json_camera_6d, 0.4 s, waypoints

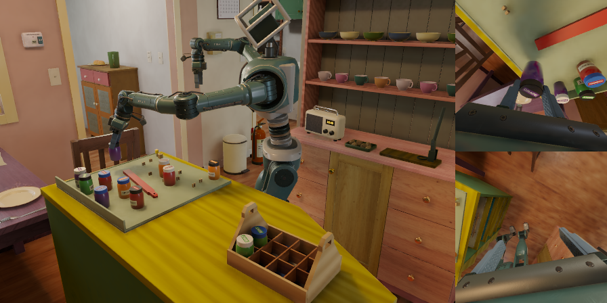R -155 -365 1939, 1 94 34, 10 -34 93, 110. L -476 -32 1510, -37 87 33, -2 35 -94, 43. Base. Camera 624, -1 -94 -34
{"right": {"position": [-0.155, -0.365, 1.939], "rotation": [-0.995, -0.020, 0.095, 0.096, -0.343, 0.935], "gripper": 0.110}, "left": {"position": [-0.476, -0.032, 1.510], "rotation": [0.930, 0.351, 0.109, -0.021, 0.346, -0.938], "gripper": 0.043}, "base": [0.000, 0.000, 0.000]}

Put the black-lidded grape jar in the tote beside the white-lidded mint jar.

{"right": {"position": [-0.155, -0.364, 1.939], "rotation": [-0.995, -0.021, 0.094, 0.096, -0.343, 0.934], "gripper": 0.110}, "left": {"position": [-0.415, -0.015, 1.373], "rotation": [0.898, 0.259, 0.355, 0.264, 0.329, -0.907], "gripper": 0.032}, "base": [0.000, 0.000, 0.000]}
